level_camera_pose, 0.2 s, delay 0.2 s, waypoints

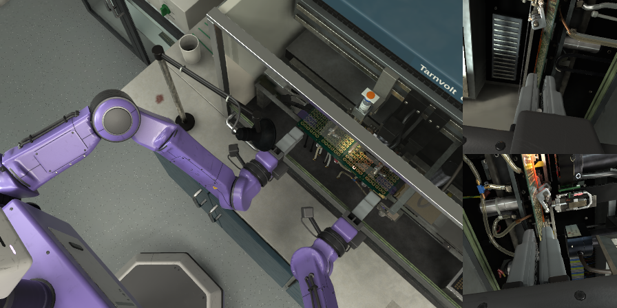R 266 1046 248, 71 5 71, 4 -100 4, 8. L 100 1045 413, 70 6 71, -4 100 -4, 8. Camera 1173, -5 94 33, 100 6 0
R567761312571505571504400504008 L525761353570506571496600496008

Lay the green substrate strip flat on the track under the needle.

R568759313568527568519404519009 L526759355568527568480596481009
